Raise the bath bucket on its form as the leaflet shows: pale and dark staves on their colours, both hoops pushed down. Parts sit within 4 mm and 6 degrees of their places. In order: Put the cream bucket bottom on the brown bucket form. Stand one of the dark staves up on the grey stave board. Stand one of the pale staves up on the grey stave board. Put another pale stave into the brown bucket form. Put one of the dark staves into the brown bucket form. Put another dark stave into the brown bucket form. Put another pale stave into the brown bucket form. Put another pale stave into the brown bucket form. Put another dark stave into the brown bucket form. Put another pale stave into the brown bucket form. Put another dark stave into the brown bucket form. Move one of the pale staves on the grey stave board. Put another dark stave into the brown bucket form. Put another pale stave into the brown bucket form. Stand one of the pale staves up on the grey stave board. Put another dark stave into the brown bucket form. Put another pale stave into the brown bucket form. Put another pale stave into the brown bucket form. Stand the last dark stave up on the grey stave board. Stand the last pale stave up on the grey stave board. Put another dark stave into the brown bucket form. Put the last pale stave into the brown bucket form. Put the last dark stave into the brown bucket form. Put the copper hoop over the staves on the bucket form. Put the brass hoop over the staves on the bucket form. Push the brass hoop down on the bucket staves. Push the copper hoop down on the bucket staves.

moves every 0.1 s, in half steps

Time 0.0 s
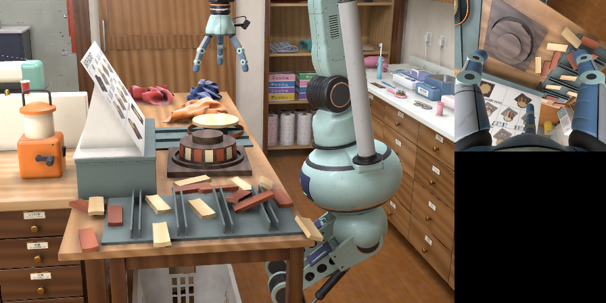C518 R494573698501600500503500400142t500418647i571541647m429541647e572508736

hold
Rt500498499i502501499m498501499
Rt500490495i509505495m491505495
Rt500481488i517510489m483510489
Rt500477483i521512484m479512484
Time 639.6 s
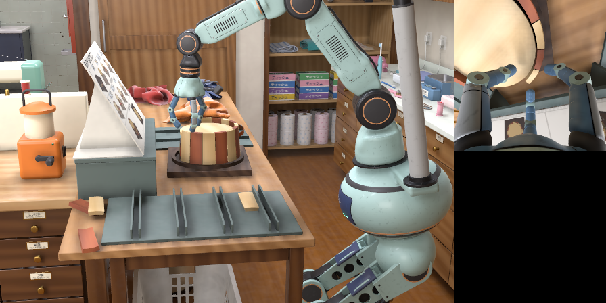C518 R470618701498600501434499425054t500465647i531517647m470518647e553525690

R500448500
R500450500
R500458500
R500474500
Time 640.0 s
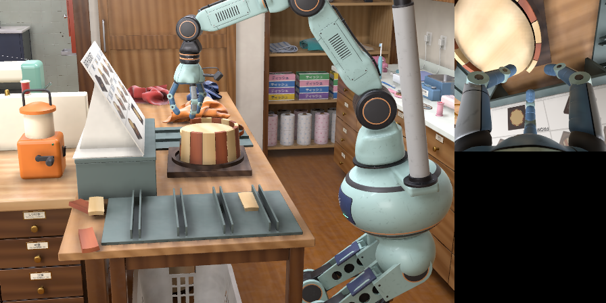C518 R470608701497600501434499425054t500465647i531517647m470518647e555523690

hold
hold
hold
B500498500
B501492500
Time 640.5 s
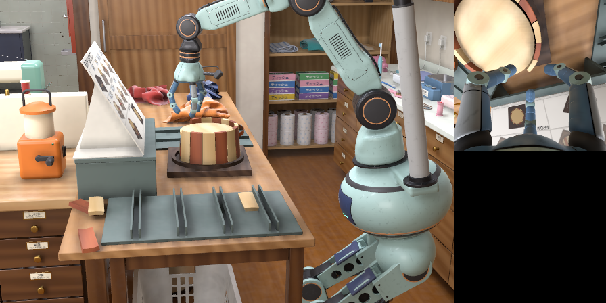C518 R470608701498600501434499425054t500465647i531517647m470518647e555523691

B503484500
R499500504 B504477500
B505472500
B505469500
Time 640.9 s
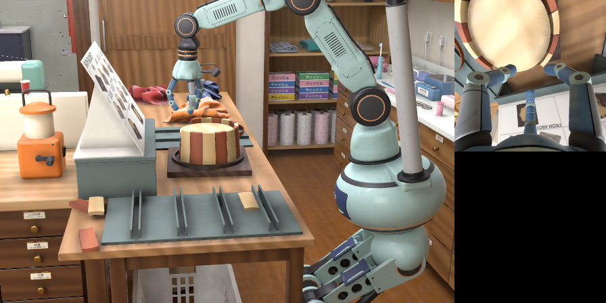C518 R468608711498600501434499425054t500465647i531517647m470518647e554523699

B505469500
B505471500
B504477500
B502484500
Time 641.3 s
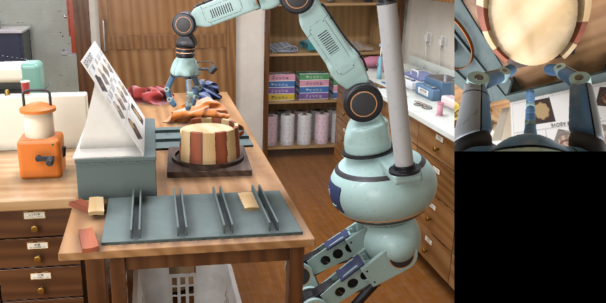C518 R466608723498600501434499425054t500465647i531517647m470518647e551523712

B501492500
hold
hold
hold
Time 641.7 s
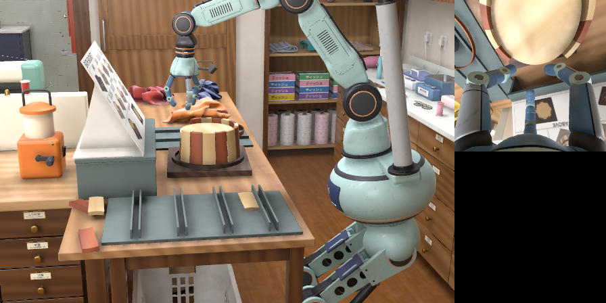C518 R466608724498600501434499425054t500465647i531517647m470518647e551523714

hold
hold
hold
R503500495t500499500i501501500m499500500
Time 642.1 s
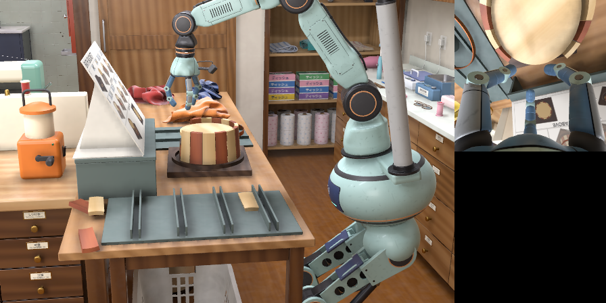C518 R466608724498600501434499425054t500465647i531517647m470518647e551523713

R514496477500504500500t500487500i511507500m489506500
R529490451502510500500t500475500i521513500m479512500
R546482424502514498500t500465500i529517500m470517500
R557480405501518496500t500470500i529517499m471517499
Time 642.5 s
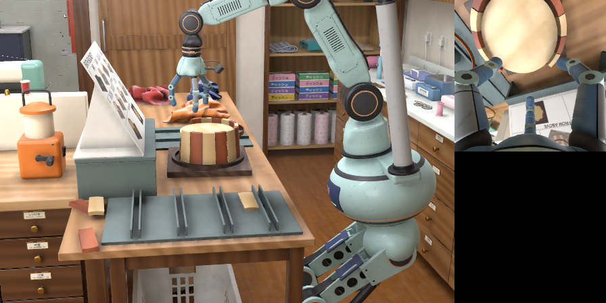C518 R473605712499600502428500431112t500435647i555532648m445532648e557520710

R562482398501518496500t500480500
R562488398500518498500
R563492396500520498500t500496500
R564496398499520496500t500499499
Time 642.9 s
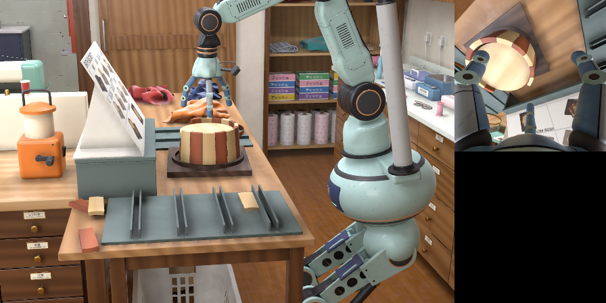C518 R487603690500600504419502442142t500420647i569540646m432540646e567515706

R563500396499518494500
R561502396499518496500
R562500398499518496500
R563502396499518494500
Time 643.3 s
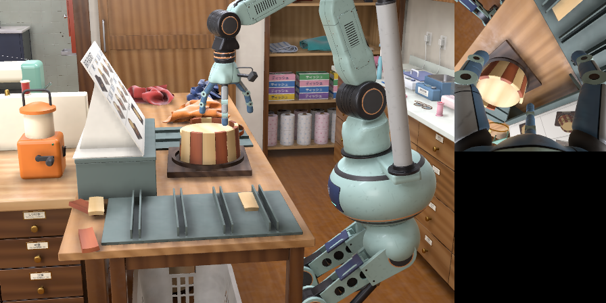C518 R502603665504600504411505455142t500421646i569540646m432540646e572513702

R560508399499520494500
R557522405499520496500
R551552417497518496500
R543578426497518496500
